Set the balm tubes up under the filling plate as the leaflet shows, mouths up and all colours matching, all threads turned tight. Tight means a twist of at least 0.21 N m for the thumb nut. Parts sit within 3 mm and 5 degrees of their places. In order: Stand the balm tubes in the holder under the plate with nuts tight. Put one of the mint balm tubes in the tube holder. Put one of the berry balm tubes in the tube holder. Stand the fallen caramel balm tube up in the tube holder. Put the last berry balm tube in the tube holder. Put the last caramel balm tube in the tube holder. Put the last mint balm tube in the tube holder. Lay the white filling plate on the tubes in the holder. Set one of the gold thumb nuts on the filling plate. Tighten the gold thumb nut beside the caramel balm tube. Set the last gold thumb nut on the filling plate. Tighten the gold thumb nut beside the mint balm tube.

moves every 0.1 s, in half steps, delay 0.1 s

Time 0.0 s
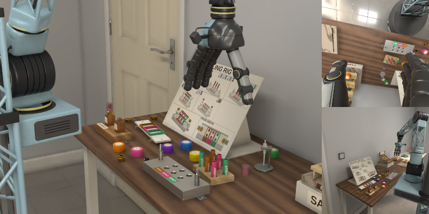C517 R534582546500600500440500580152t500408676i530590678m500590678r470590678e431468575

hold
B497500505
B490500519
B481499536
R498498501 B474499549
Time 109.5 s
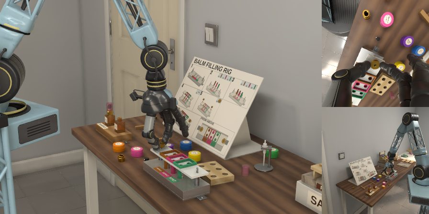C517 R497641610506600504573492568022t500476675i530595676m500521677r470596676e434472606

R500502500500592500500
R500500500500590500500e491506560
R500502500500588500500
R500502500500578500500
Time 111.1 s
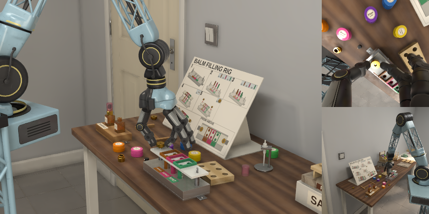C517 R496641610505600498596494474026t500475675i530595676m500524677r470596676e432474621

R500492500501434502500t500497500m500501500
R500494500499416502500t500498500
R500496500499408504500i500504498m500502501r500503498
R502498499499406504500t500498500i500516491m500503501r500515491
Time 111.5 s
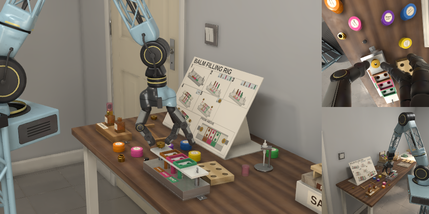C517 R496640610504600500596496526029t500472675i530595676m500524677r470596676e433472613

R502500499498402501500i500517491r500517490
R502500501498400501500i500516490r500516490
R500500500498400501500i500515489m500501500r500514490
R501500498499400502500i500512491m500501500r500511491
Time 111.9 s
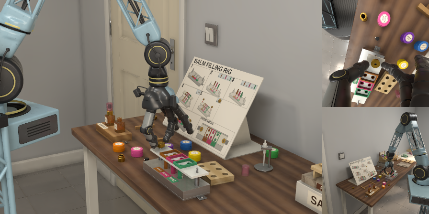C517 R496640610501600501553499585033t500471675i530614666m500527678r470615665e434472606

R501500498500400500500i500508493
R502500501500400500500r500504497
R499500502500400500500i500502498r500502498
R500500500500400500500e506502473
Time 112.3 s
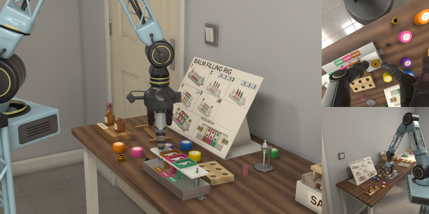C517 R497640610500600501480499598034t500471675i530623658m500527678r470624657e436473598

R500500500500400500500
R501500502500404500500
R500504500500412500500
R500508500500430500500t500502500m500498500
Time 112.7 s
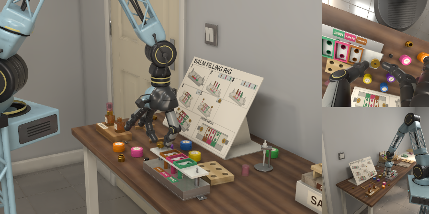C517 R497640610500600501424499565034t500471675i530625657m500528678r470624657e437473593

R500508500500452500500t500505500m500496500
R502506501500474500500t500504500
R500502500500490500500t500504500m500496500
Rt500504500m500496500
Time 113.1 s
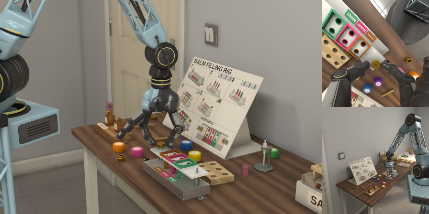C517 R497641610499600500405499530027t500474675i530625657m500524678r470624657e439474589

R500500500m500501500
Rt500501500m500498499
R500500500500508500500t500503499i500496504m500492498r500497503
R500500500500524500500t500506498i500493506m500487496r500494505
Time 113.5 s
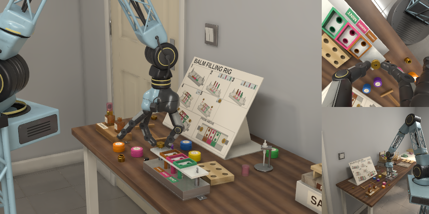C517 R497641610499600500405499532024t500476676i530624657m500523678r470624657e439474589

R500500500500546500500t500507498i500493506m500487496r500492506
R500500500500568500500t500508498i500492506m500487496r500492506
R500500500500584500500i500492506r500492506
R498500499500594500500i500492506r500492505
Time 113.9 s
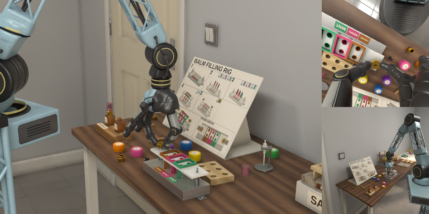C517 R497641610499600501424499566022t500477675i530616664m500522678r470615664e439474592

R498500499500598500500i500492505r500492505
R498500499500598500500i500492505r500492505
R500502500500596500500i500492505r500493504
R498502499500598500500i500492504r500493504
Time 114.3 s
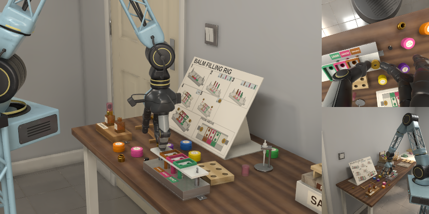C517 R497641610500600501497499600022t500477676i530605672m500522678r470604671e437473601

R498500499500598500500r500493504
R498500499500598500500
R498502499500598500500i500495502r500494503
R500502500500598500500
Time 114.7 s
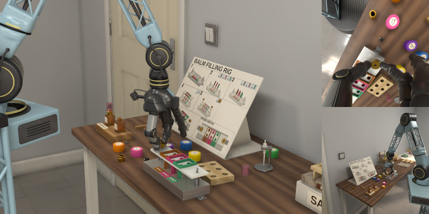C517 R496641610501600500566499575022t500477676i530598675m500522678r470597675e436473609

R500500500500596500500
R500500500501596498500
R498502499501592498500
R499500502500578500500e495506540
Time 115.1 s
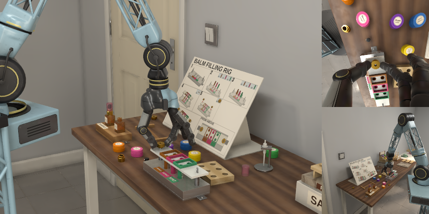C517 R496641610502600500598498521022t500477676i530595676m500522678r470595676e435474615

R500500500500554500500t500504499m500493498
R500500500500526500500t500501500m500499500
R500500500500504500500t500499500m500501500
R500500500500496500500
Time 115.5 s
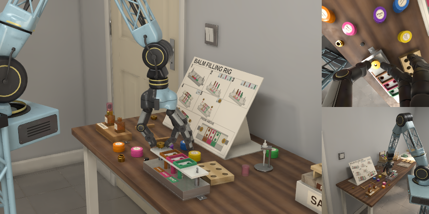C517 R496641610502600499599498488024t500476676i530595676m500524678r470595676e434474621

R500498500500486500500t500499500
R500494500500470500500t500499500m500501500
R500492500500450500500t500495500m500504500
R501492498500428500500t500495499m500505499
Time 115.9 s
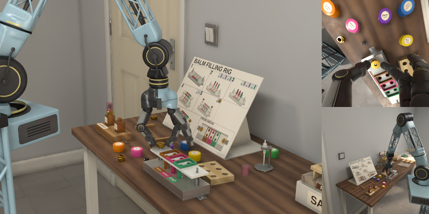C517 R496641610502600500600498504027t500475676i530595676m500525678r470595676e434474619

R501496498500410500500t500496500i500507497m500503500r500507497
R500498500500402500500i500518490m500501500r500518490
R500500500500400500500i500520489r500520488
R500500500500400500500i500518488r500518488
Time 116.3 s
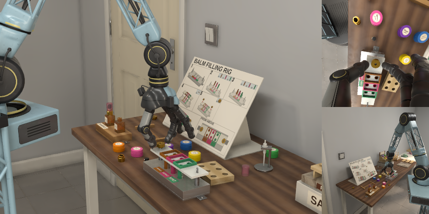C517 R496640610501600501568498573035t500470676i530611668m500528678r470610668e434472609

R502500499498400499500i500512490r500512491
R502498499498400499500i500505496r500509493
R500498500500400500500i500503497
R500500500499400502500i500505496
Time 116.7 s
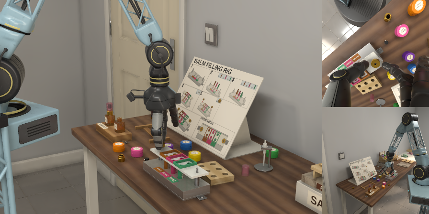C517 R497640610501600501499499600035t500470676i530619662m500528678r470624658e435472602

R500502500499400502500i500505496r500501499
R502500501500400500500i500505496
R500500500500400500500i500504496e505502474
R500502500500408500500
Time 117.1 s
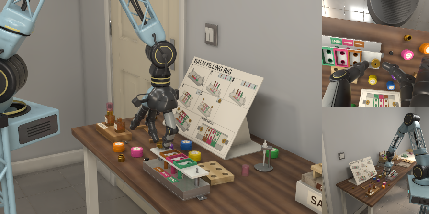C517 R497640610500600501437499578035t500470676i530623659m500528678r470624657e436473596

R501506502500420500500t500501500m500499500
R501508498500442500500t500505500m500495500
R500508500500462500500m500492500
R499506502500482500500t500505500m500495500
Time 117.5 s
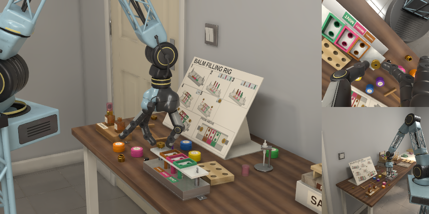C517 R497641610499600500406499535030t500473676i530620661m500526678r470625657e438474591

Rt500505500m500501500
Rt500501499m500498499
Rt500503499i500503498m500492498r500497503
R500500500500502500500t500506498i500499501m500486496r500493506
R500500500500516500500t500508497i500494505m500486495r500493506
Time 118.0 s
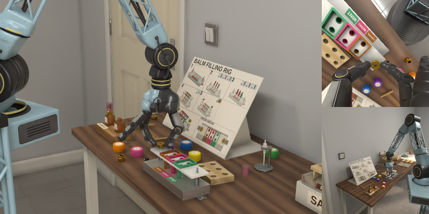C517 R497642610499600500405499530024t500476676i530621660m500523678r470623658e439474590

R501498498500534500500i500492506r500492506
R501498498500558500500i500491507r500492506
R500498500500578500500i500493505m500486496r500492506
R500498500500590500500i500493505r500492505
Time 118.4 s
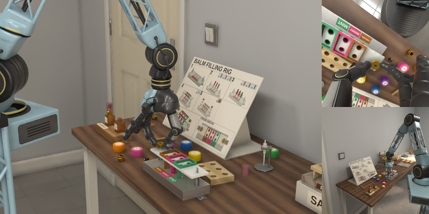C517 R497642610499600501420499559023t500476675i530613667m500523678r470613666e439474593

R501500498500596500500i500496502r500492505
R501500498500598500500i500498501r500493504
R500500500500598500500i500499501r500492504
R500500500501596498500i500495503
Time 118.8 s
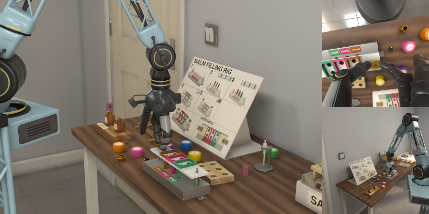C517 R497642610500600501488499599023t500476675i530607670m500522678r470603673e437473601

R498500499501596498500i500496502r500494503
R498500499500598500500i500499500r500494502
R500500500499598502500i500498501
R500500500500598500500i500496502
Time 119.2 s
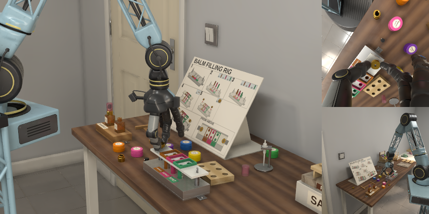C517 R497642610501600501551498586023t500476675i530604672m500522678r470595676e436473607

R498500499500598500500
R498500499500598500500
R500500500500596500500i500497501
R500500500500584500500e494506542
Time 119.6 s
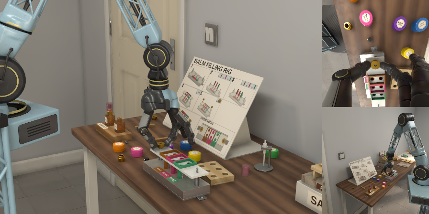C517 R497642610502600500596498529023t500476675i530600674m500522678r470594676e435474615

R500500500500568500500t500506498m500489496
R500498500500540500500t500502500i500501500m500496499
Rt500499500i500502499m500501500
R498498499500498500500
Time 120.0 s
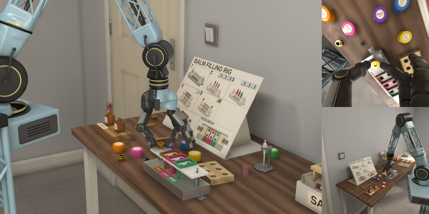C517 R497641610502600500599498488024t500475676i530598675m500523678r470594676e434475622

R498498499500492500500m500501500
R500496500500478500500t500499500
R500494500500462500500t500497500i500504498m500503500r500504498
R500492500500438500500t500496500m500504500
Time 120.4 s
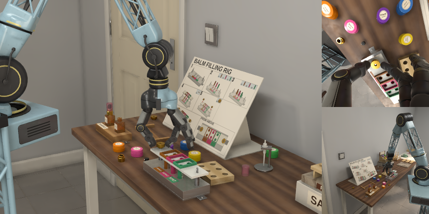C517 R496641610502600500600498504028t500474676i530600674m500525678r470595675e433474620

R500494500500418500500i500510494r500512494
R501496498498406499500i500515490r500514492
R501498498498400499500i500516489r500519489
R500498500500400500500t500499500i500513491r500513492
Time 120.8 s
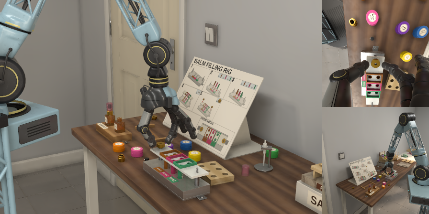C517 R496640610502600500581498558034t500471676i530612667m500528679r470608669e433473614

R502500499499400502500i500509493r500510493
R502500499499400502500r500508494
R502500501500398500500i500502498
R500500500500400500500i500504497r500504497
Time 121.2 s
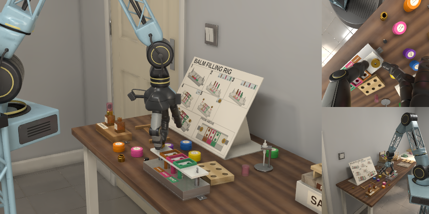C517 R497640610501600501508499600035t500470676i530621660m500528679r470623658e435473603

R500500500500400500500
R500500500500400500500i500502498
R500500500500400500500e505502474
R500502500500404500500r500501499
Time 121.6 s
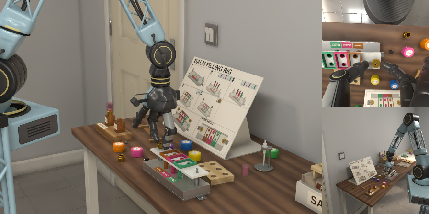C517 R497640610500600501445499583035t500470676i530625657m500528679r470624658e436473598

R501504502500412500500
R500506500500430500500t500503500m500496499
R500508500500452500500t500504500m500494499
R500508500500474500500t500504500
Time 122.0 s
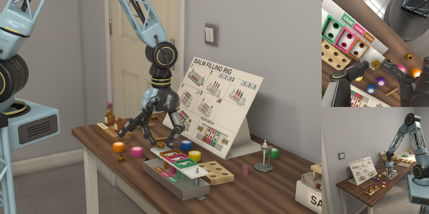C517 R497641610499600500407499537032t500471676i530625657m500527678r470623659e438474592

R500504500500490500500t500504500m500495500
R500500500t500504500m500501500
Rt500504500m500501500
Rt500501500m500498500
R500500500500508500500t500502499i500497502m500491498r500500499
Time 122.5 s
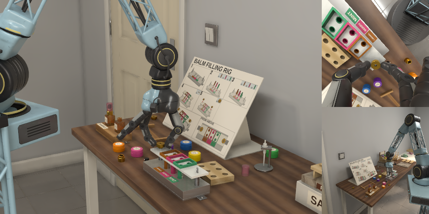C517 R497642610499600500405499530026t500476676i530625657m500525678r470623659e439474591

R500500500500524500500t500505498i500493506m500486496r500496503
R500498500500546500500t500507497i500493506m500486495r500493506
R500498500500568500500i500492506r500493505
R500498500500584500500t500508498i500492506m500486496r500495504
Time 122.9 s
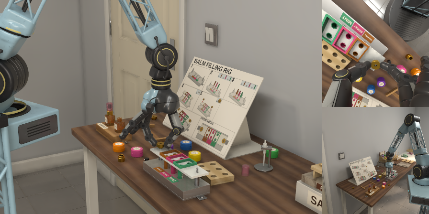C517 R497642610499600501412499547022t500476675i530619662m500522678r470616665e439474593

R500498500500594500500i500492506r500495503
R500498500500598500500i500492505r500494504
R500500500500598500500i500492505r500495503
R500500500500598500500i500492505r500494503
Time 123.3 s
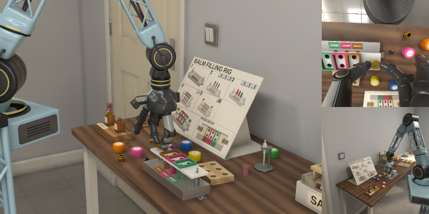C517 R497641610500600501470499595022t500477676i530608670m500522678r470608670e437473601

R500500500500598500500i500492505
R500500500500598500500m500487495r500495503
R500500500500598500500r500494503
R500500500500598500500
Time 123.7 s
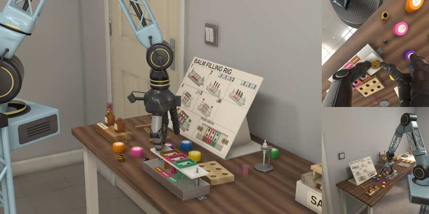C517 R497642610501600501534499594022t500477676i530600674m500522678r470603673e436473607

R498498499500598500500
R498498499500598500500r500497501
R500500500500596500500e492504548
R500500500500590500500
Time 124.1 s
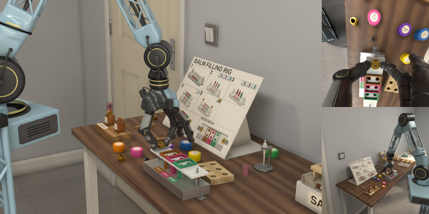C517 R496642610501600501593499538022t500477676i530599675m500522678r470596676e435474617

R500498500500578500500
R500498500500556500500t500504499m500493498
R500498500498526499500t500501500m500499500
R498498499498504499500t500499500m500501500
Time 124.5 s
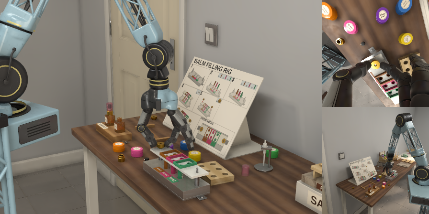C517 R496641610501600500599499488023t500476676i530599675m500522678r470595676e434475623

R499498498500496500500
R501498498500486500500t500499499m500500499
R500494500500470500500m500501500
R500492500500448500500t500495500m500504500
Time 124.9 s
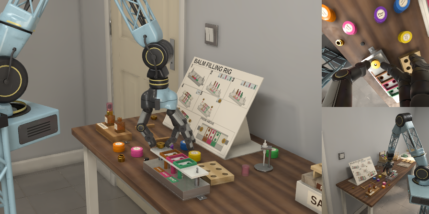C517 R496641610502600499600498495026t500475676i530599675m500524678r470595676e433474622

R500492500500426500500t500494500i500513492m500505500r500514492
R500494500500412500500t500496500i500519488m500503500r500517491
R500498500500404500500i500519487r500516490
R501500498500400500500i500511491r500515490
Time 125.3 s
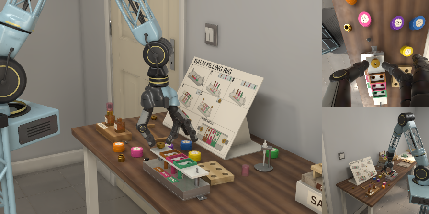C517 R496640610502600500587498550035t500470676i530614666m500528678r470609669e433473614

R502500499500398500500i500506495r500513490
R502500501500398500500i500505496
R500500500498398499500r500503497
R500500500498400499500i500504496r500504496
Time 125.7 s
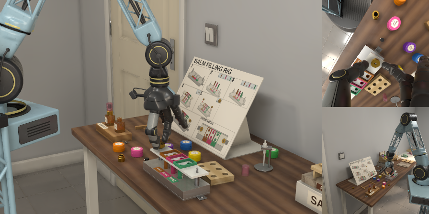C517 R497640610501600501536499593035t500470676i530620661m500528678r470621660e435473607

R500498500500400500500i500503497
R500500500499398502500i500504496
R500500500499398502500r500503497
R502500501500400500500e507502475
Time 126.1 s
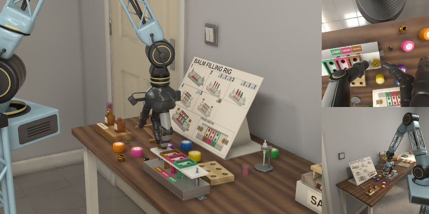C517 R497640610500600501452499588035t500470676i530621660m500528678r470621660e436473598

R502502501500408500500
R500506500500420500500t500501500i500503497m500498500r500505496
R500508500500442500500t500504500m500495500
R500508500500464500500t500505500m500494500
